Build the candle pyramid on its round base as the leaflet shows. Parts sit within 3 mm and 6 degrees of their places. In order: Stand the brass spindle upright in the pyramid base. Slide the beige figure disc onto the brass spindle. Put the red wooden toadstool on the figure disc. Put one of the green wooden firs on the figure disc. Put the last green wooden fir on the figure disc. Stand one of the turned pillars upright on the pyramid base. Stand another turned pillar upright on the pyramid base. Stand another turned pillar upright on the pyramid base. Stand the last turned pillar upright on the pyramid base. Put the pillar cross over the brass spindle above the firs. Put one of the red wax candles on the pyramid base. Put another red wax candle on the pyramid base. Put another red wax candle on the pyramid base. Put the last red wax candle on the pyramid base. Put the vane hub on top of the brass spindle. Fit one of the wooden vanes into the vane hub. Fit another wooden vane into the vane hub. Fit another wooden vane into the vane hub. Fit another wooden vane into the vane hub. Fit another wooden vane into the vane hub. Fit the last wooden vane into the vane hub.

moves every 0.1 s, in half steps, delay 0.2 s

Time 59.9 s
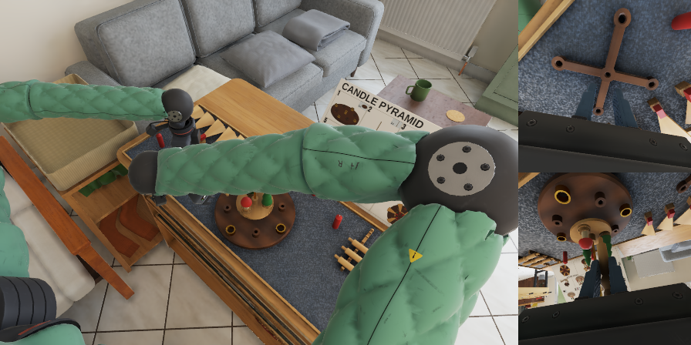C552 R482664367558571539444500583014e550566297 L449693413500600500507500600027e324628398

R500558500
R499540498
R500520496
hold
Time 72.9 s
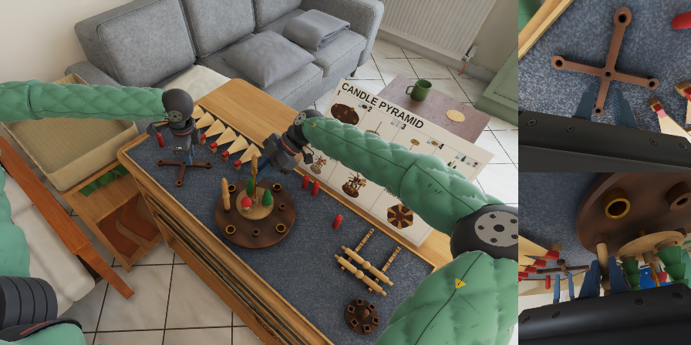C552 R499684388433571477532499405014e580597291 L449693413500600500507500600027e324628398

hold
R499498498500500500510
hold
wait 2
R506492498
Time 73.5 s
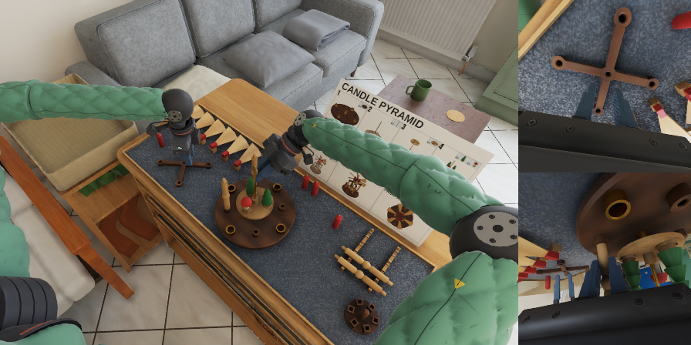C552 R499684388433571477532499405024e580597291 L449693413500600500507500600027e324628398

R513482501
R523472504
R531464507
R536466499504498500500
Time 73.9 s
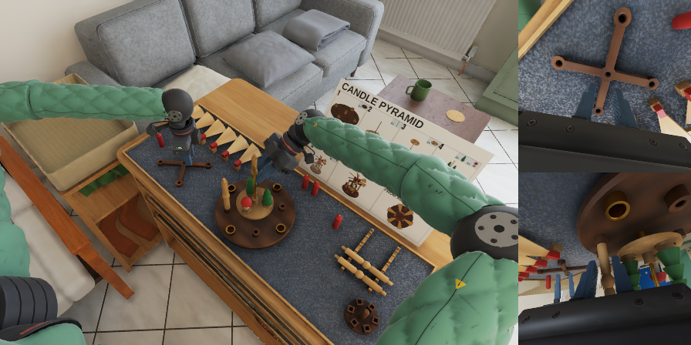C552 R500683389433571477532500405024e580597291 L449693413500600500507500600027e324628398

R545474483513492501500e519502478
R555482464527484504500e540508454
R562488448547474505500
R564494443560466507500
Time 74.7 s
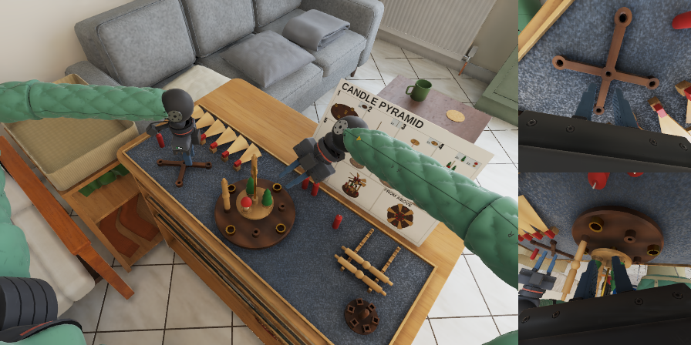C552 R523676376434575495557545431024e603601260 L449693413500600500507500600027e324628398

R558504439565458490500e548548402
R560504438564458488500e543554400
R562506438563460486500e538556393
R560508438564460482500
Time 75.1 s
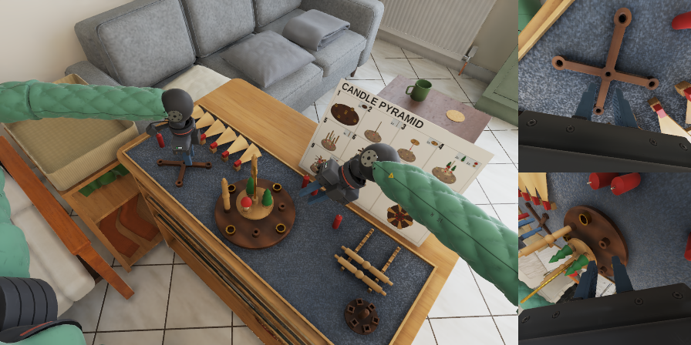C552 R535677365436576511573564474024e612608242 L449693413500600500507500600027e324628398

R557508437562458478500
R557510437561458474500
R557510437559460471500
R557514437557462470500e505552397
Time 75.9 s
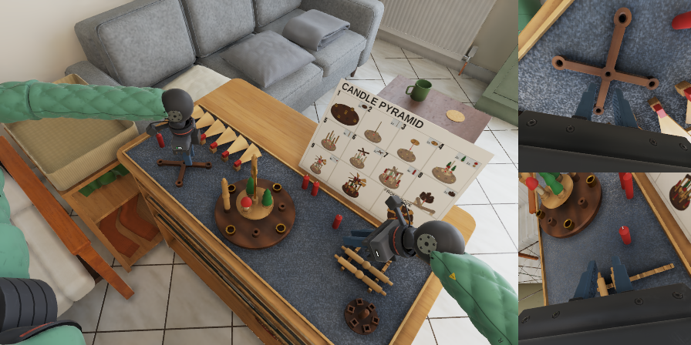C552 R562683337447572546573510568024e620632188 L449693413500600500507500600027e324628398

R511524485
R500518496
R499508498
R499500498
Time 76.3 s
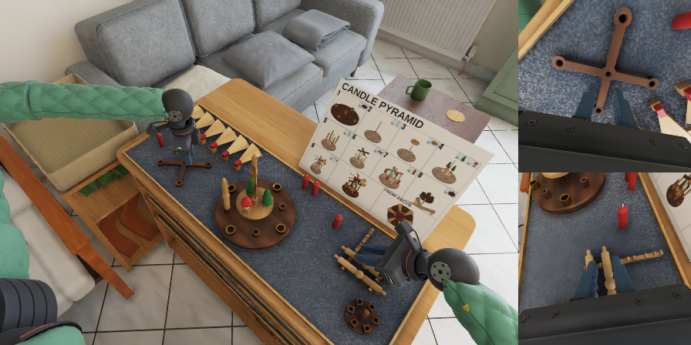C552 R566689332448571549569500573024e619636182 L449693413500600500507500600027e324628398

hold
hold
R499512498
R500526500
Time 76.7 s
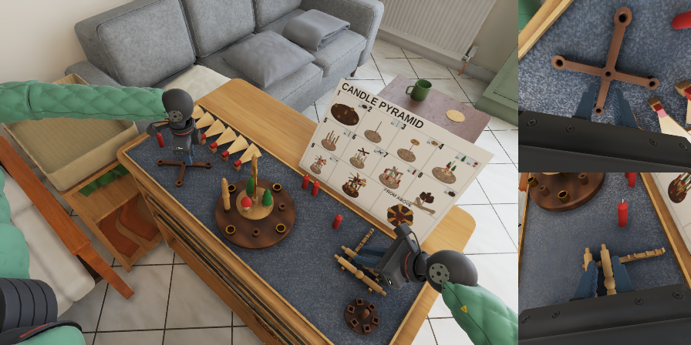C552 R566689332449571548569500573024e619636182 L449693413500600500507500600027e324628398

R499528498
R499522498
R499514498
R499508498502500499476
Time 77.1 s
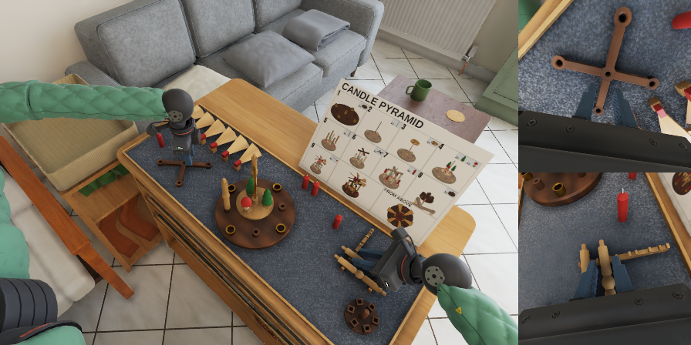C552 R566695332448571548569500573024e620639183 L449693413500600500507500600027e324628398

hold
hold
hold
R499496498
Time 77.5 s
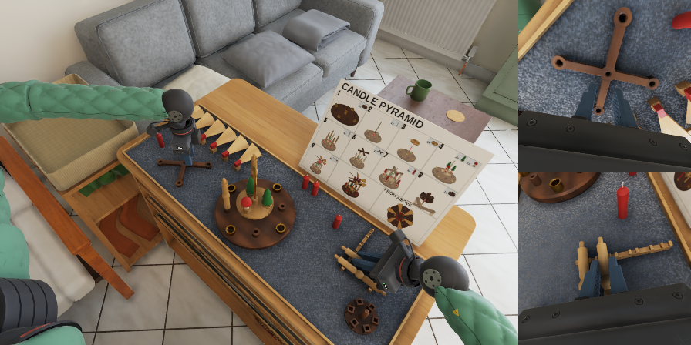C552 R566696332449571549569500573014e620639183 L449693413500600500507500600027e324628398

R499484498e501490508
R499472498
R496462500499500498500
R487458501500500496500
R469460508501498485500
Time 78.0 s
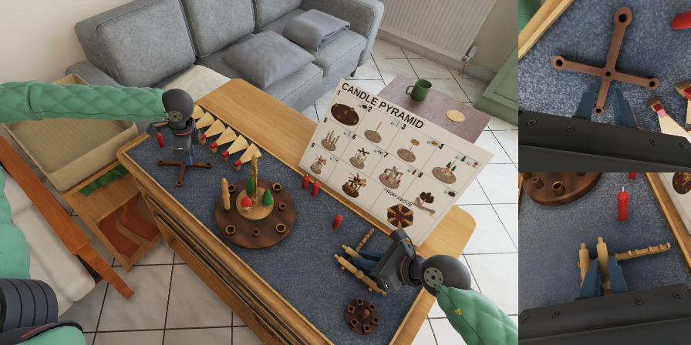C552 R566694332449570549569500573014e620637182 L449693413500600500507500600027e324629398

R451464512501494470500
R440470517501492457500
R438476517498490449500e501424585
R440478517494488446500
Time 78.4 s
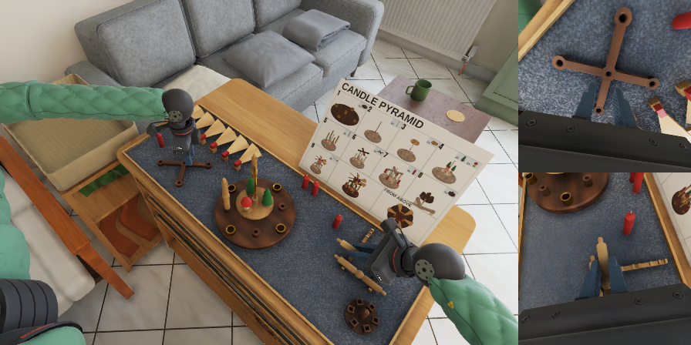C552 R558685334459578548566488575014e620628191 L449693413500600500507500600027e324629398

R439478515494486446500
R439480515493486447500
R439482515489486449500
R439482513484484448500e456410641
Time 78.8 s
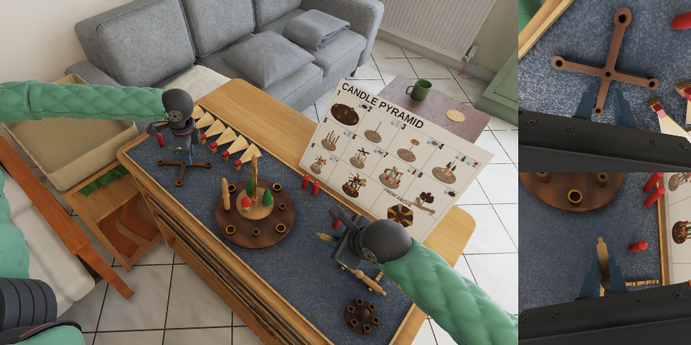C552 R545681338488590543550468581014e617610213 L449694413500600500507500600027e324628398

R439482513482484449500e442406644
R439482513481484451500e429412643
R437482514479486452500e415416646
R436484512476486454500e400422648
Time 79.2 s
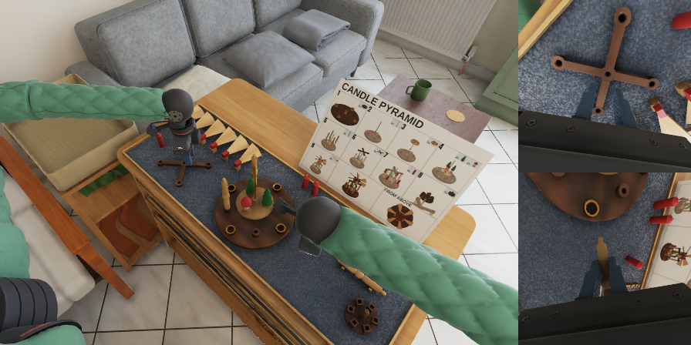C552 R534678341515593534529463588014e610595235 L449693413500600500507500600027e324628398

R436486512472486455500e391432640
R437484514470486456500e381442636
R437486514470488456500e376454629
R438488511470490460500e376466618
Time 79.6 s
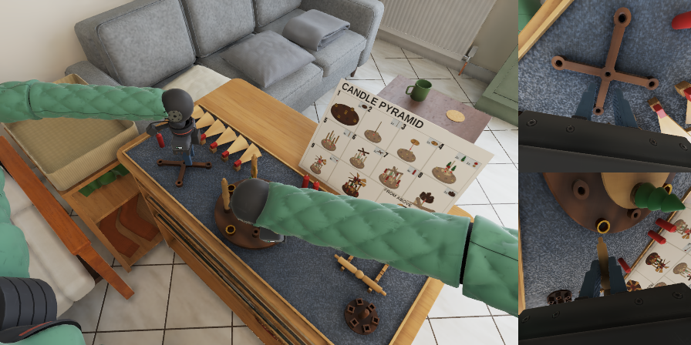C552 R520675345544587521507473596014e589577264 L449693413500600500507500600027e324628398

R443496509473492470500e392484597
R450504509481494479500
R462512508491498488500
R480516503496500495500
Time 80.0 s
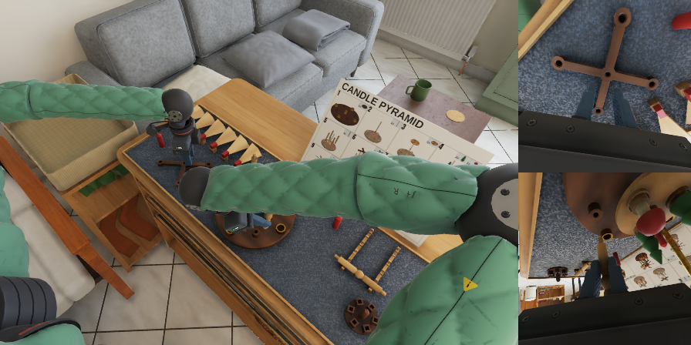C552 R505674348568573507494497600014e559568291 L449693413500600500507500600027e325628399

R493516498
R499510498
R501502497
hold
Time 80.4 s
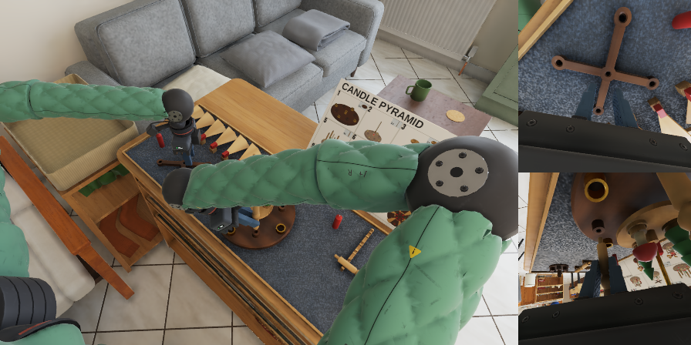C552 R501678349571571505493500600014e555570296 L449693413500600500507500600027e325628399

hold
hold
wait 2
R503496497
hold
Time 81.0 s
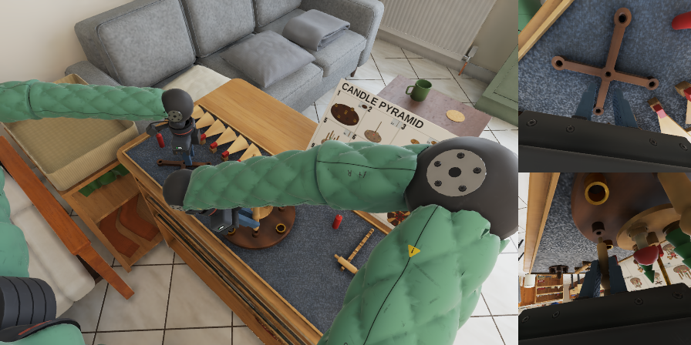C552 R501678349571571505493500600014e555570296 L449693413500600500507500600027e324628398

hold
hold
R499500496
R497504497
R497508497
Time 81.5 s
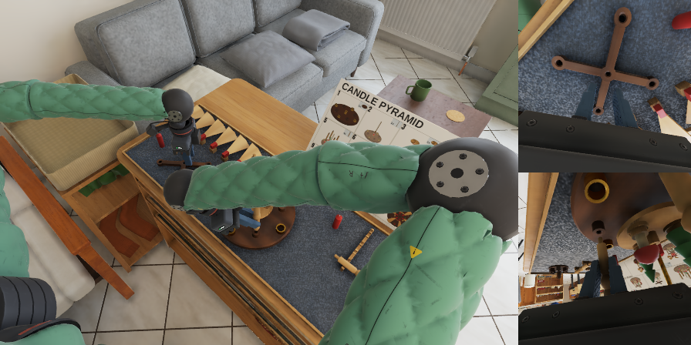C552 R501678349571571505493500600014e556570296 L449693413500600500507500600027e324628398

R499510498
R501510497
R501508497
R501508497
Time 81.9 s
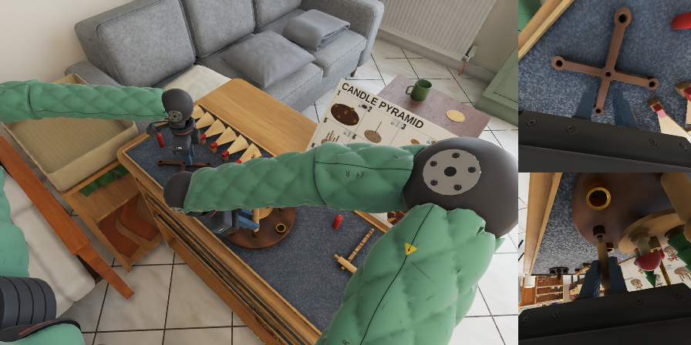C552 R501681349571571505493500600014e555571297 L449693413500600500507500600027e324628398

R499510498
R499510496
R499508496
R501506497
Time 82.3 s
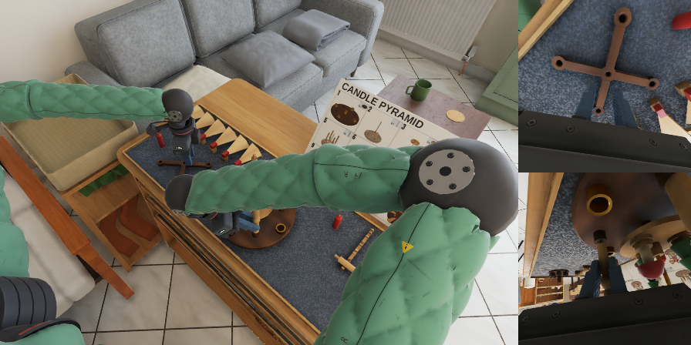C552 R501683349571571505493500600014e555573298 L449693413500600500507500600027e324628398

hold
hold
R501498497
hold
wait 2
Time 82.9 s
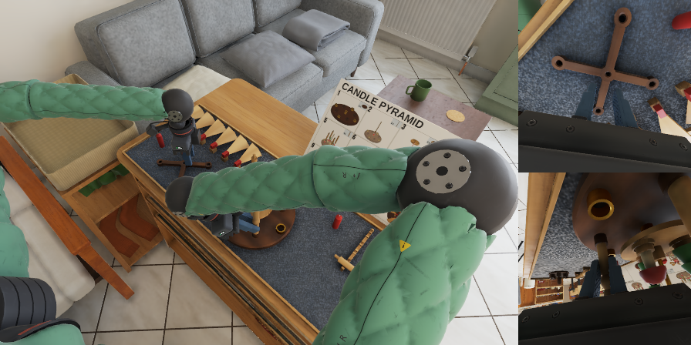C552 R501684349571571505493500600014e555574299 L449693413500600500507500600027e324628398

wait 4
R501498497500500500510
hold
hold
hold
R497494497
R488486496
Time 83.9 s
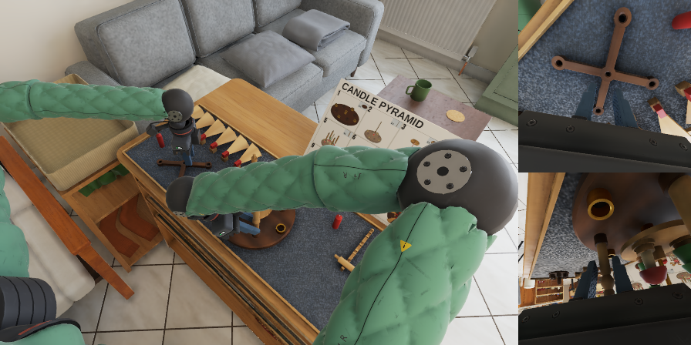C552 R501684349571571505493500600024e555574299 L449693413500600500507500600027e324628398

R480478497
R471468496
R467460491
R469454482503500503500
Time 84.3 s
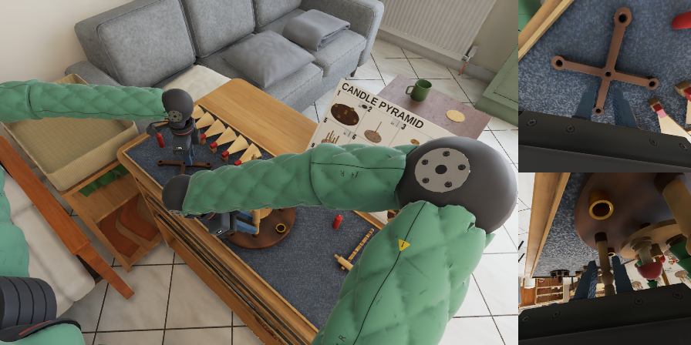C552 R499682349570571505493500600024e554572299 L449693413500600500507500600027e324628398

R486452469508502510500
R508448450516506520500
R531450435524510529500e589478403
R546458431526512535500e601478378
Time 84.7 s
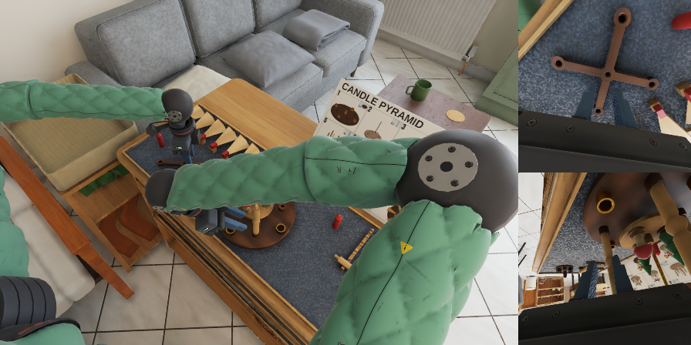C552 R493671345567574507494496600024e558566291 L449693413500600500507500600027e325628399

R551468438525512537500e608500373
R555474447523512536500
R559480454522514534500
R560486455520514535500
